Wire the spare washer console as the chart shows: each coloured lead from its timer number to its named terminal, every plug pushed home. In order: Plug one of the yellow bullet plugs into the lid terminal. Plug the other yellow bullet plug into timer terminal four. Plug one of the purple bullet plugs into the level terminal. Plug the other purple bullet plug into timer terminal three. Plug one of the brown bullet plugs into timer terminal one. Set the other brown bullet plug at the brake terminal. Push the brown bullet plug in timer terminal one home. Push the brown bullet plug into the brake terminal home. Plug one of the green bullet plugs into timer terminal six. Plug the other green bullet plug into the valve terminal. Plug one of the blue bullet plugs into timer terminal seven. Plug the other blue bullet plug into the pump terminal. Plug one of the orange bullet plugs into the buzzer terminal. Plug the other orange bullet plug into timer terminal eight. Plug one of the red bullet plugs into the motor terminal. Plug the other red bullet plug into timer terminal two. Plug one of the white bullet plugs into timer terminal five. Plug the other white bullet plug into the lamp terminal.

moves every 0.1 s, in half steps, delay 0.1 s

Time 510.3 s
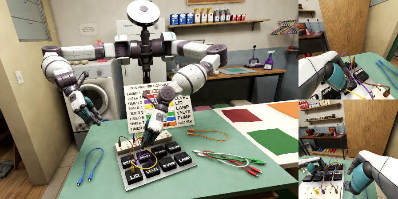C521 R433586417555583505510500401013t522534653i523582655m509554591e335517532 L485615409450586495490500600000t523456652i524429655m509444579e599533501

R493538490
R498522498
hold
R500500504
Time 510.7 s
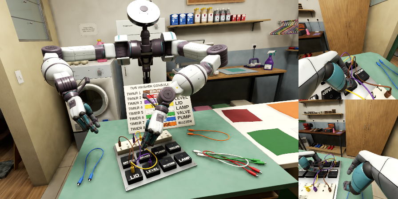C521 R431592414550586505511500401013t522534653i523582655m508555593e337517529 L485616408450586495490500600000t523456653i524429655m509444579e599533501

R500502502
hold
hold
R500502498 L500502498t502482494i503519493
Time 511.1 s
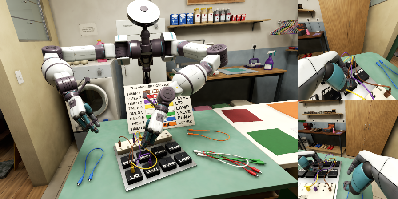C521 R431592414550586505511500401013t522534653i523582655m508555593e337517529 L485616409450586495490500600000t523456653i524429655m509444579e599533501

hold
hold
L500506500498500500500
L500512500
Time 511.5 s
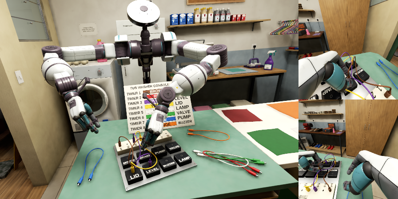C521 R431592414550586505511500401013t522534653i523582655m508555593e337517529 L485616408450586495490500600000t522456653i524429655m509444579e599533501

R500502500 L500516500498500500500
L500512500496500502500
L500512500
L500512502
